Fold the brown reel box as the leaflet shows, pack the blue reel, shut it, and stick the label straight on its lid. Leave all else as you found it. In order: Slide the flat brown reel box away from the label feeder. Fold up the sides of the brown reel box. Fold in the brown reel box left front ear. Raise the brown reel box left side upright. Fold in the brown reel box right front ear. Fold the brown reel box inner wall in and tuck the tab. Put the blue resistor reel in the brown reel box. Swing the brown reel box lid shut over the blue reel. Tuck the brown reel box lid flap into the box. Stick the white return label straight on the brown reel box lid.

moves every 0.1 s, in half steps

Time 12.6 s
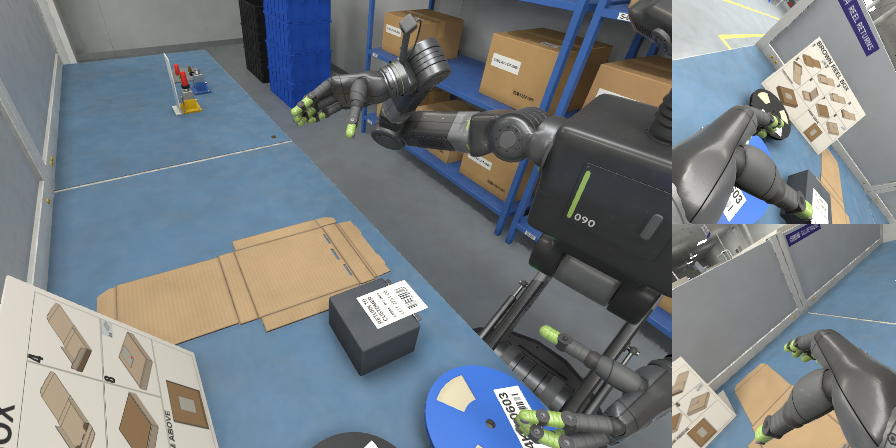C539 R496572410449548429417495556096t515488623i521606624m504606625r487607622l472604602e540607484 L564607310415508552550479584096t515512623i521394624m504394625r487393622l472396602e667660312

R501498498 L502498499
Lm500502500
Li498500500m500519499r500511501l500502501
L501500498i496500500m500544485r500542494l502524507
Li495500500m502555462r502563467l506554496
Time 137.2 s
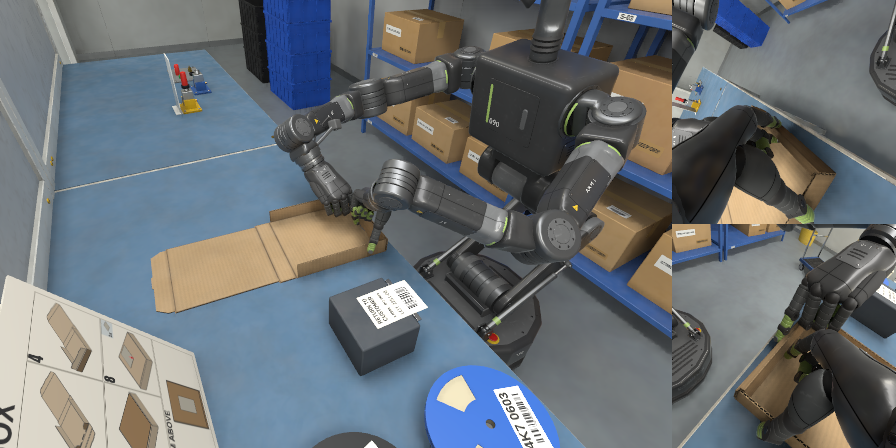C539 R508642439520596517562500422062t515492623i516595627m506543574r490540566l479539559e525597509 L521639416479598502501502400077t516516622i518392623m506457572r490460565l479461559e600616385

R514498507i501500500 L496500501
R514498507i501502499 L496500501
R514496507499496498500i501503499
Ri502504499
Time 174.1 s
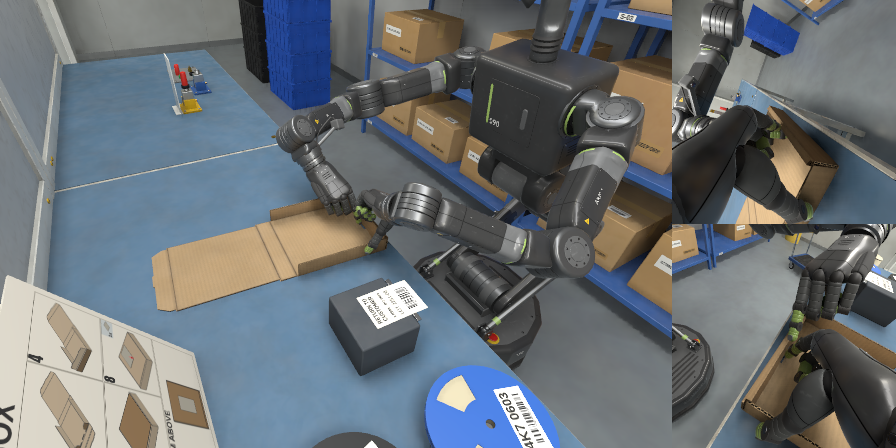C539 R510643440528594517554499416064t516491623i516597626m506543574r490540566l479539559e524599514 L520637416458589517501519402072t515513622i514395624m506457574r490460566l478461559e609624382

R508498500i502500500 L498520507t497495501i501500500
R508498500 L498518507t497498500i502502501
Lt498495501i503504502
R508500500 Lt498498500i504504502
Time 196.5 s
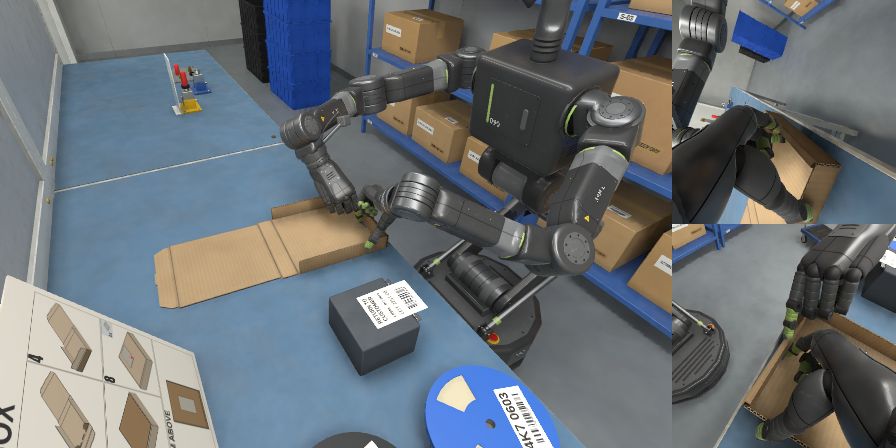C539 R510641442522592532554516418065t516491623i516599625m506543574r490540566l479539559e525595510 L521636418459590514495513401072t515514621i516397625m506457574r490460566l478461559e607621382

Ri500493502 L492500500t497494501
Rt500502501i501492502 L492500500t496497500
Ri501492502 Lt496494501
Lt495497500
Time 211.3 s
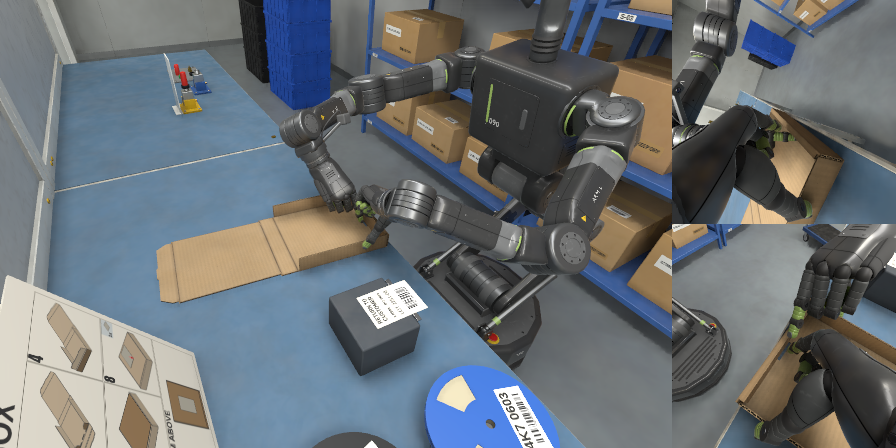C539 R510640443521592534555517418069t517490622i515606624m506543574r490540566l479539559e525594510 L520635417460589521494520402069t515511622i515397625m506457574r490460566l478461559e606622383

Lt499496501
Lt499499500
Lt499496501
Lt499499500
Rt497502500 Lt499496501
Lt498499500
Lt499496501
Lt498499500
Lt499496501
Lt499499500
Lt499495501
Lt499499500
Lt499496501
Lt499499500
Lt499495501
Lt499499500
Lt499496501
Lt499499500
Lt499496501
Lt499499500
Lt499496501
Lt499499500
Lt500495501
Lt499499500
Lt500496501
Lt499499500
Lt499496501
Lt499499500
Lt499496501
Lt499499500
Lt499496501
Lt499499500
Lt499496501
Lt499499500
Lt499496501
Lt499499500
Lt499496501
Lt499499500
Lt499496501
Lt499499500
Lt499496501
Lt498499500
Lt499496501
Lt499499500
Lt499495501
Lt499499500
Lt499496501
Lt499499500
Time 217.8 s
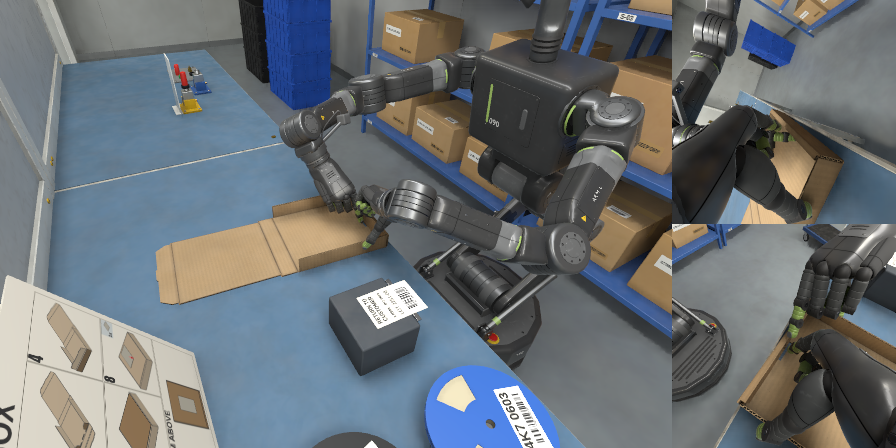C539 R510640443521592534555518418069t515490622i515606624m506543574r490540566l479539559e525594509 L520635417460589521494520402070t515512622i515397625m506457574r490460566l478461559e606622383

R493506489500494500500 L496502501500496500500t499499500
R486502487498490501500 L493500496500490500500t499495501
R483500484498488501500 L492500494500488500500t499499500
R487498491500490500500t495503500 L494498493500490500500t499495501
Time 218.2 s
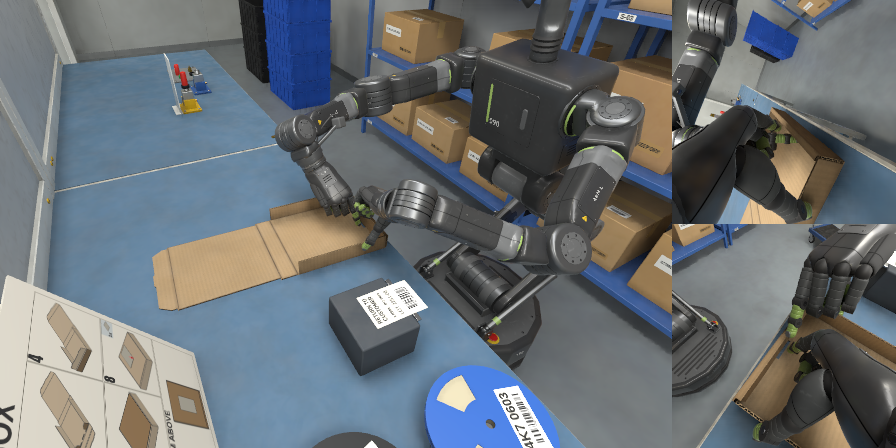C539 R508641441519592535558518421071t519489622i515606624m506543574r490540566l479539559e529592500 L519636417459589519498520402070t515512622i515397625m506457574r490460566l478461559e607622383

R493494504500494500500 L500496492t499499500
R495490514t495503500 L506494490t499495501
R495488520t496502500 L510492489t499500500
R496488518t499498501 L508492490t500498502
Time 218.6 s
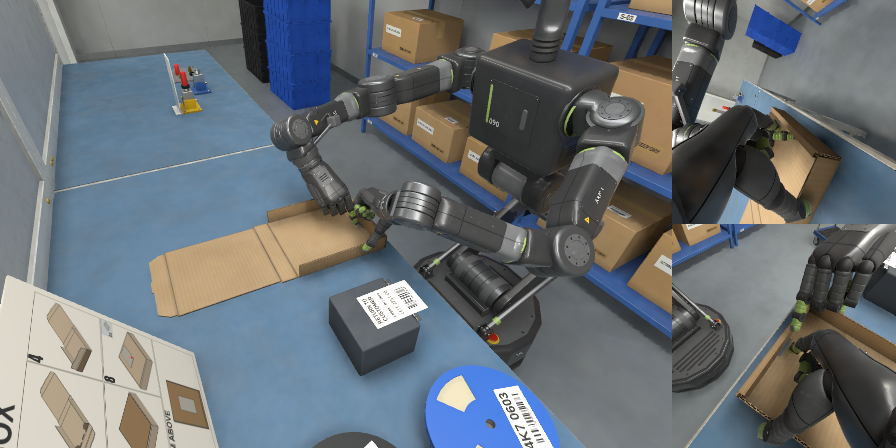C539 R505640441518592535561517423068t513492622i515606624m506543574r490540566l479539559e530591498 L519635414459589518502520402067t514509622i515397625m506457574r490460566l478461559e608622382

Rt501497501 Lt501501502
Rt502497501
L502498501
Lt500501500
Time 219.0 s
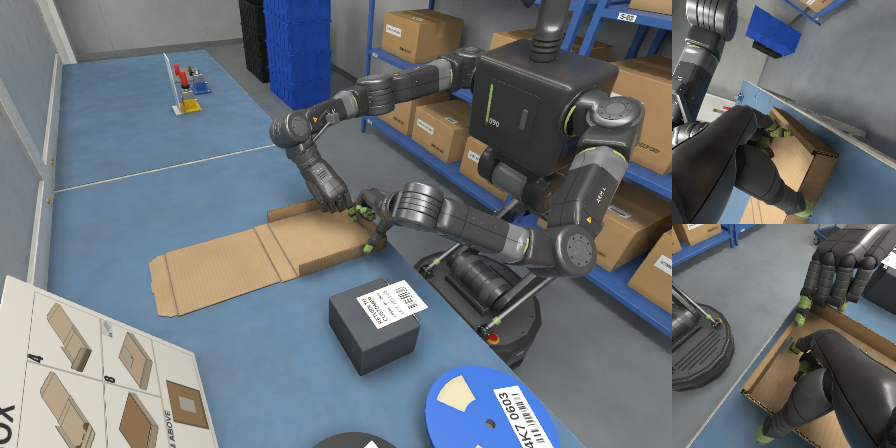C539 R505640442518592535561517423072t515488623i515606624m506543574r490540566l479539559e529591499 L520635413459589518501520402068t515510624i515397625m506457574r490460566l478461559e608622381

hold
hold
R503496505
hold
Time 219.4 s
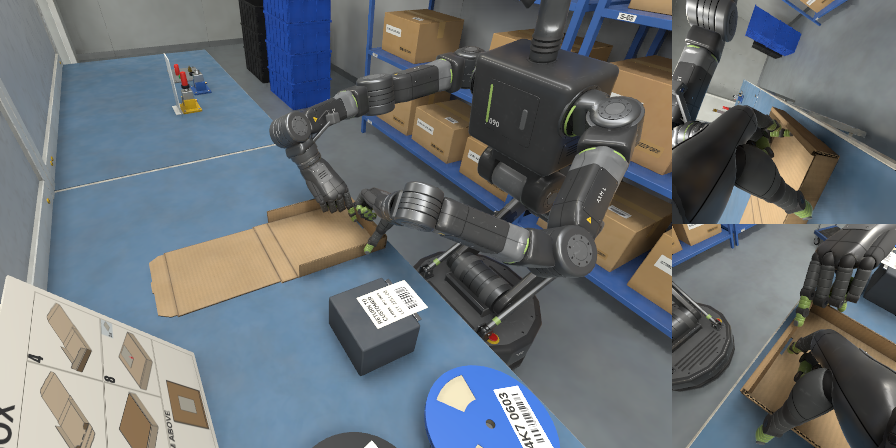C539 R505639442518592535561518423071t515488623i515606624m506543574r490540566l479539559e529591499 L520635413459589518501520402069t515511623i515397625m506457574r490460566l478461559e608622381

R503498505
hold
hold
hold
R500478508 L508458483502498499500
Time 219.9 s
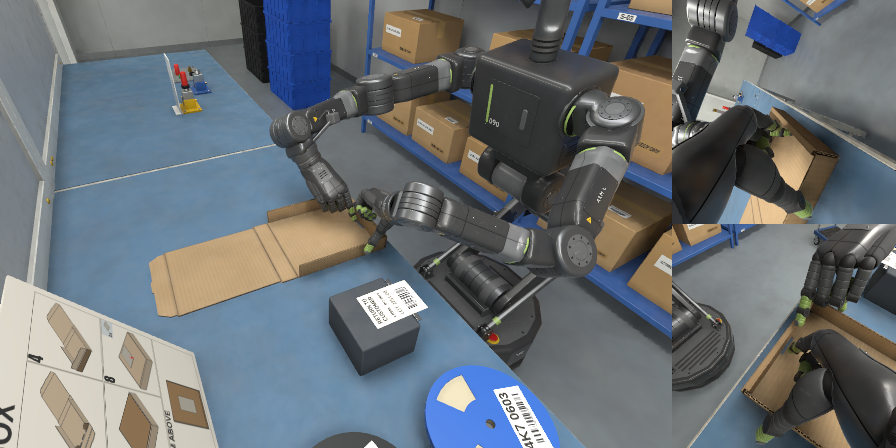C539 R505639442518592535561517423071t515488623i515606624m506543574r490540566l479539559e529591500 L520635413459589518502520402069t515511623i515397625m506457574r490460566l478461559e608622381

R497458511 L514422465504492499500t500497501i500502501
R493446512 L512416451506482498500t500495502i500505502
R495450512498500501500t500502501i500498501 L507442448509472496500t500485503i500514503m500500497r500500498l501499498e518472475
R496456509494502502500t500506502i500496502 L502460446511464493500t500496500i500504500m500499500r499500500l501500500
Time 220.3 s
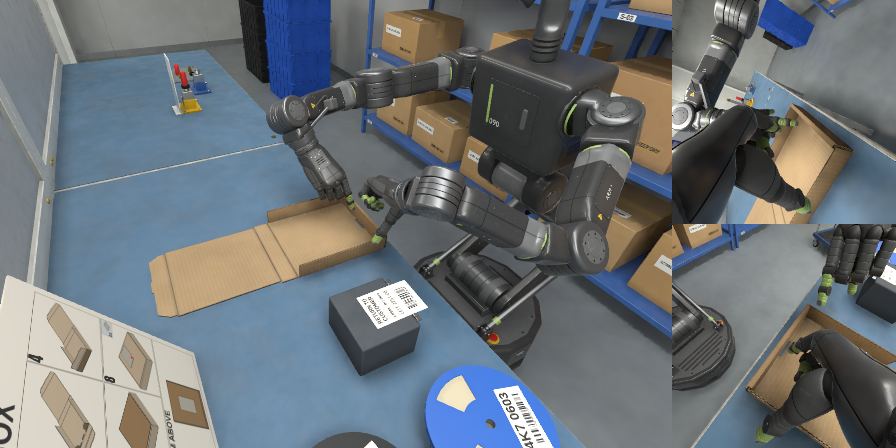C539 R503630444518592535561517423070t515489623i515605624m506543574r490540566l479539559e528586501 L522621404458589517513524404059t515505625i515405627m506457574r490460565l479461559e610616377

R502462506493506504500t500503501i500498501 L499472449511462493500t500495501i500502500m499500500
R503468505491508504500t500503501i500497501 L498476453511462495500t500484502i500511501m500500499r500500498l500500499
R505468505489508505500t500512503i500488503m500500498r500500498l500500499 L500476452511464495500t500499499i500493498m500500501r500500501l500500501
R507472502487510505500t500501500i500498501m500500501r499500500l500499500 L499478451511464495500t500504498i500495497l500500501
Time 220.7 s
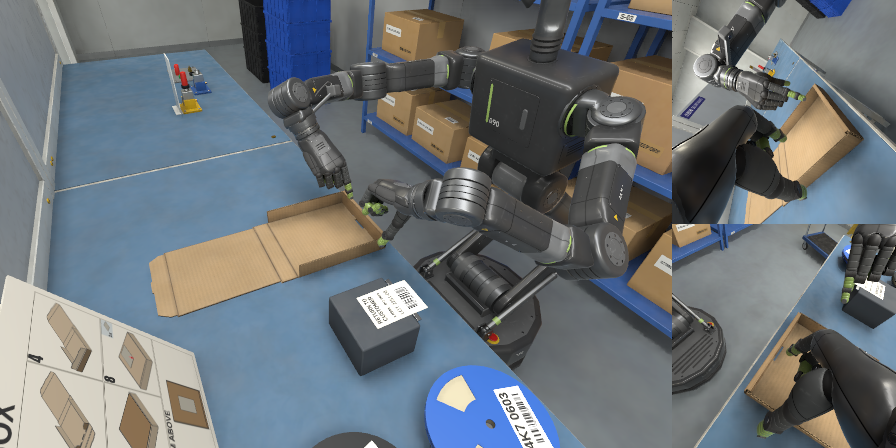C539 R503624444517595528557514419061t515495625i515599626m506543574r490540565l479539559e524585509 L521616393458590513539531413041t515492627i515417629m506456573r490460564l479461558e616614373

R508474500485510506500t500502501i500498501m500500501 L499480449511462495500t500507498i500493497
R508480500485510504500t500513502i500487502m500500499r500500499l500500499 L501482448509462494500t500500499
R508482500486508504500t500501499i500500499m500501500r500500501l500500501 L503484448509462494500t500497500
R508486500487510505500t500503498i500498498l500500501 L502488446511464495500t500496500i500503500
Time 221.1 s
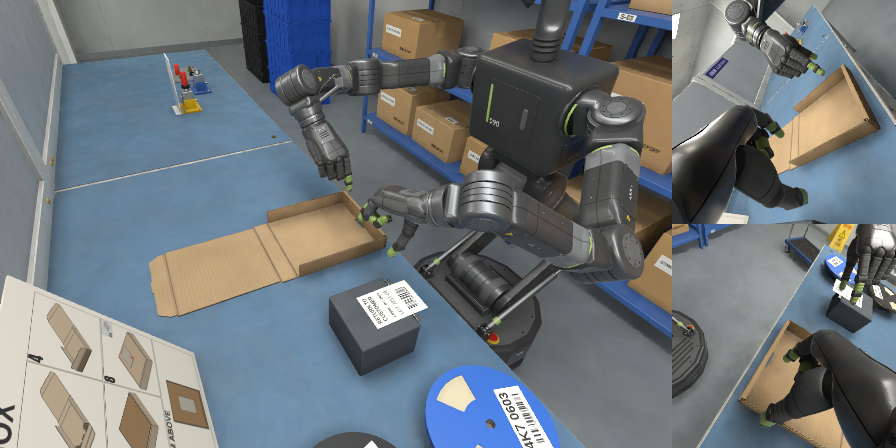C539 R504620443515597518551508414046t515505627i515589628m506544573r490540565l479539559e521586519 L521613382460591509562534429050t515498625i515410626m506456574r490460566l479461560e620613370

R508484500485510506500t500496499i500504499m499500500r500500501l501500500 L502492444511464495500t500496500
R508484500485510506500t500494499i500508498m500499500l501500500 L501492442511462495500i500504500
R510484499487508505500t500500499i500503499 L503492441509462494500t500497500i499503500
R510486499487508505500t500507499i500494499m500500501 L503494441509462494500t500496500i500503500
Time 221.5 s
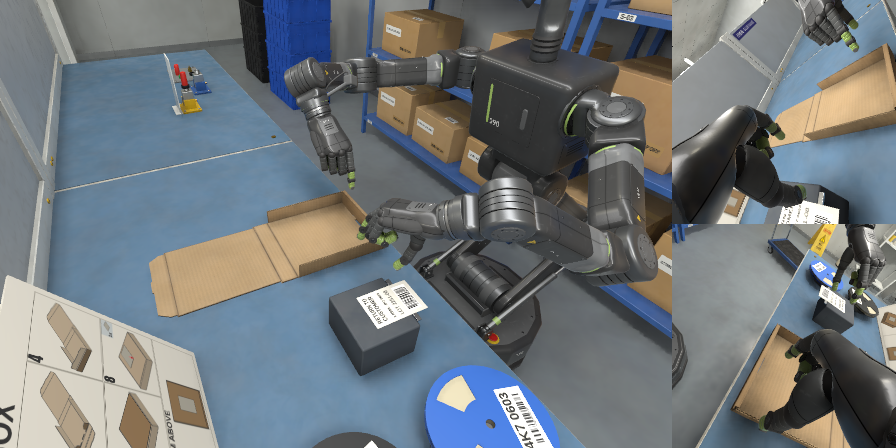C539 R506617442511599507545502411056t515499625i515597626m506543574r490540566l479539560e519587526 L522612369461592506579536451044t515494625i515414626m506456574r490460566l479461560e624612368

R510486499485510506500t500509499i500490499 L503492441509464496500i500503500
R508486498485510506500t500509500i500490500 L502494444511464495500t500497500i500503500
R508484500487510505500t500504500i500490500 L503492441511462495500t500497500i500504500
R510484499487510505500t500504500i500495500 L503494441511462493500t500497500i500504500
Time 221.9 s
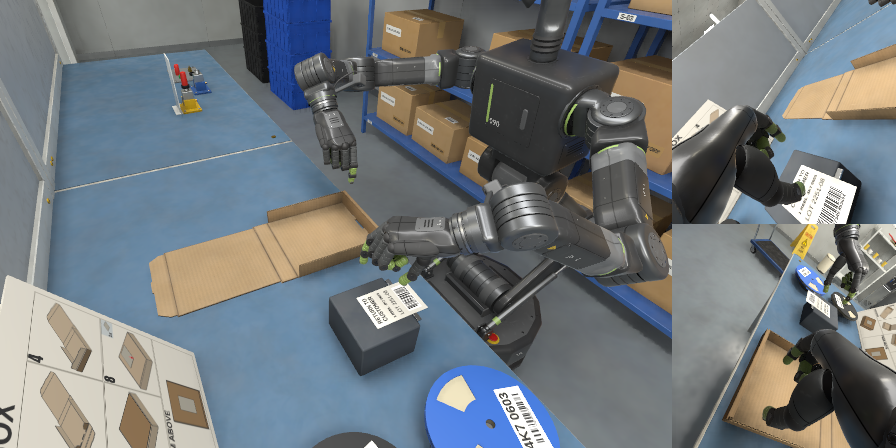C539 R507614441507600497539495408039t515510625i515583626m506544575r490540566l479539560e519588533 L522611357464593504590536476038t515490625i515418626m506456574r490460566l479461560e626610367

R510486499487508505500t500503500i500496500 L503492448509466496500t500497500
R506490500490506503500t500503500 L502494467505478497500t500500499
Rt500503500i500495500 Lt501491499i501510499m500500498r500500498l500500498
R501498502t501512499i501486498m500500497r500501498l500500498 Lt500499500i500500499m500501500r501500500l501500500
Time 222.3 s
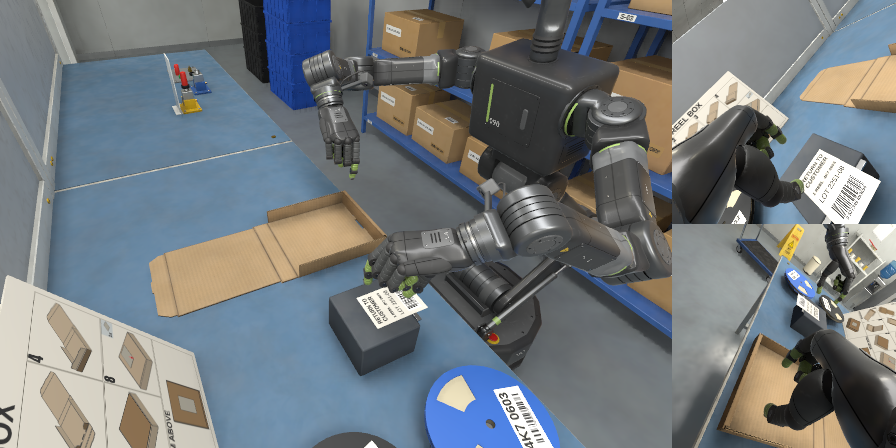C539 R509613440504599491535490407034t515512624i515580626m506544575r490540566l479539560e518589537 L522610349466594502594534493034t515488624i515421626m506456574r490460566l479461560e626608366

Rt500501500i500501500m501500500r500501500l500501500 Lt500499501i500498500
Rt500499500i500505500r500500501l500500501 Lm500500501r500500501l500500501
Rm500500502l500500501 Lt500501500
Rt500498500i500502500
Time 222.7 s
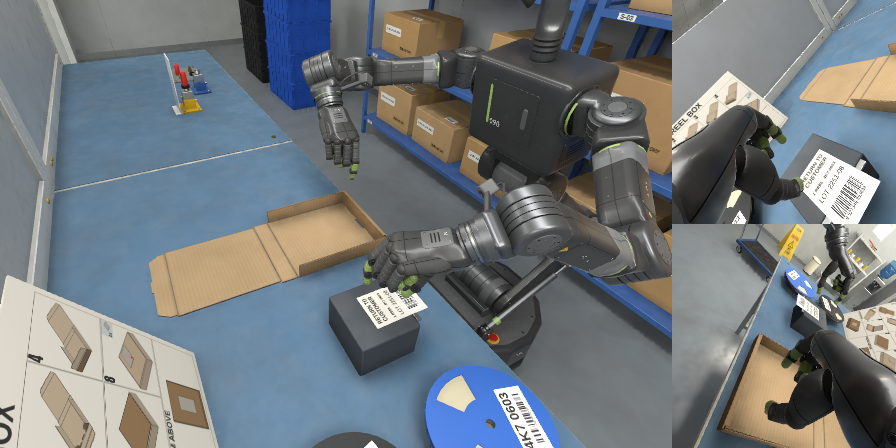C539 R508613440504599491535490407031t515515624i515579625m507544574r490540566l479539560e518589536 L522610349466594502594534493032t515486625i515421626m506457574r490460566l479461560e626608366

R501498502 L501496504
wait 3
R501496502498498501500
R505494497496496499500
R515488486489494499500
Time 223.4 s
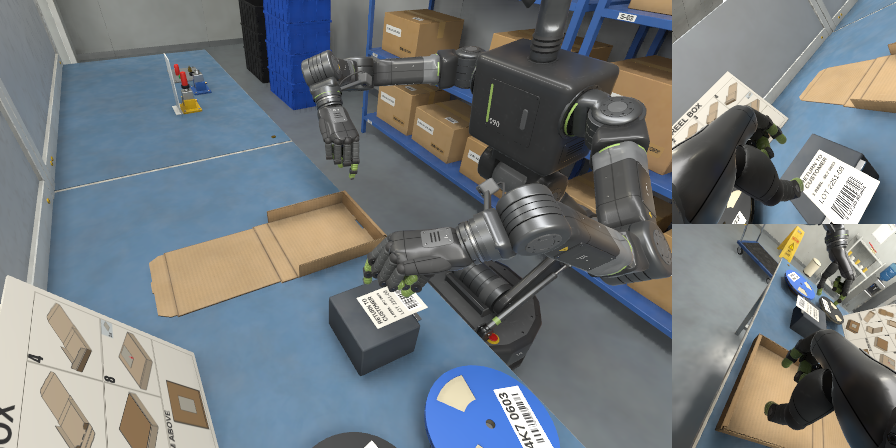C539 R509612440505599489536489407032t515514624i515579625m506544575r490540566l479539560e518590536 L522610349466594502594534493032t515486624i515421626m506456574r490460566l478461560e626608366

R524480473481490497500e500506492
R533470462472486497500e500502492 L502496501
R541460452464482495500e501504489
R548448446455482493500e503506487
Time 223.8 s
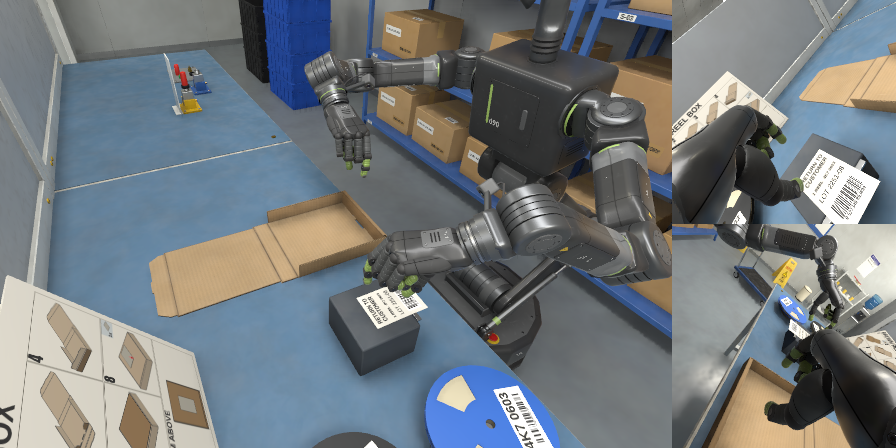C539 R515607431509596473544472415032t515514624i515579625m506544575r490540566l479539560e519590534 L522610349466594502594534493032t515486624i515421626m506456574r490460566l478461560e626608366

R553436441448484491500e502508485
R552424439444486490500e502508483
R548416438439492489500e501510481
R539404438437500488500e503510481
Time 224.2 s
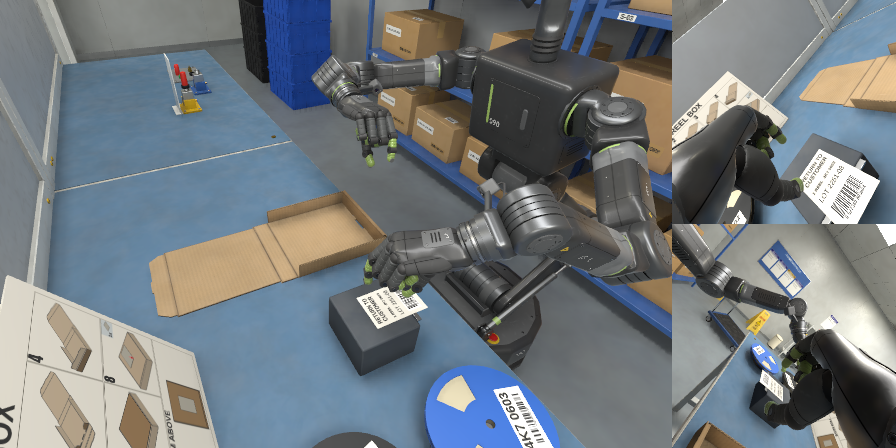C539 R525592417519578440548440437032t515514624i515579625m506544575r490540566l479539560e519591531 L523610349466594502594534493032t515486624i515421626m506456574r490460566l478461560e627608366

R528400443438508485500e505510480
R513402449442516482500e505512478 L501496504
R498410453447526479500e504514476
R480426456457534476500e504516476
